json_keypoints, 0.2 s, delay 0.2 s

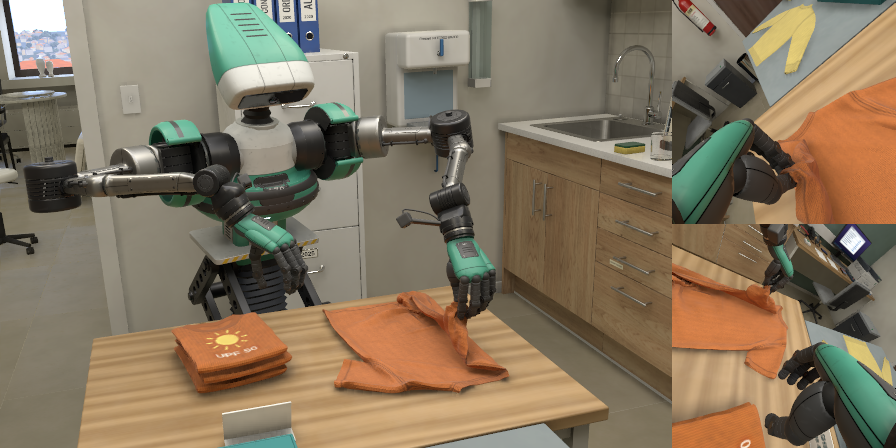R 472 -171 182, 0 0 -100, 72 70 0, 46, tips 15 16 124, 21 77 125, 4 78 125, -13 78 122, -28 80 109. L 623 143 95, -1 1 -100, -95 30 1, 0, tips 16 -36 125, 22 -51 126, 6 -50 126, -13 -47 122, -28 -49 109. Base. Camera 1564 -676 641, -83 48 -28, 51 86 -4
{"right": {"points": [472.4, -171.4, 301.7, 448.6, -194.0, 181.6, 496.2, -148.0, 181.8], "thumb": [15.0, 16.4, 124.1], "index": [21.2, 77.2, 125.0], "middle": [4.2, 77.9, 125.4], "ring": [-12.5, 78.0, 121.6], "little": [-27.8, 80.0, 108.9]}, "left": {"points": [623.8, 141.7, 214.6, 613.4, 145.7, 94.7, 632.5, 139.7, 94.5], "thumb": [15.9, -35.7, 125.1], "index": [21.7, -50.7, 125.8], "middle": [5.9, -50.2, 125.9], "ring": [-12.8, -47.3, 121.7], "little": [-28.0, -49.3, 109.4]}, "base": [0.0, 0.0, 0.000]}

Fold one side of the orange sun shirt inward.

{"right": {"points": [472.3, -171.4, 301.7, 448.5, -194.1, 181.6, 496.2, -148.0, 181.8], "thumb": [15.1, 16.1, 124.1], "index": [21.1, 77.2, 125.0], "middle": [4.2, 78.0, 125.3], "ring": [-12.5, 78.1, 121.6], "little": [-27.7, 80.2, 108.9]}, "left": {"points": [627.6, 154.5, 225.7, 617.1, 158.6, 105.9, 636.2, 152.6, 105.6], "thumb": [19.2, -72.8, 106.4], "index": [18.5, -29.2, 115.2], "middle": [4.7, -40.3, 120.4], "ring": [-12.8, -47.9, 121.7], "little": [-27.9, -50.0, 109.4]}}
